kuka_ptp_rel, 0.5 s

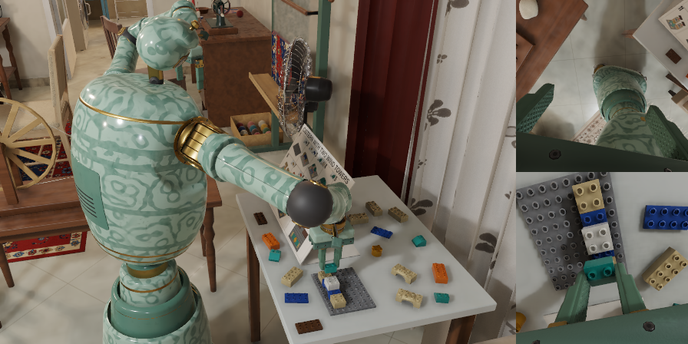R joints 58 91 -79 122 -129 75 132, 344 -433 73, -1 -1 -100, -89 46 0, 30. L joints 127 54 -73 127 -109 141 -153, 351 220 429, 0 1 -100, 0 -100 -1, 110. Torso joints 273. Base. Camera -457 -1094 932, 56 67 -49, 76 -65 -1

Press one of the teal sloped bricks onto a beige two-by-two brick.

R: PTP_REL {A1 -2.35, A2 -1.57, A3 -1.38, A4 -1.67, A5 -1.41, A6 -3.59, A7 2.23}
R: GRIP(0.0)
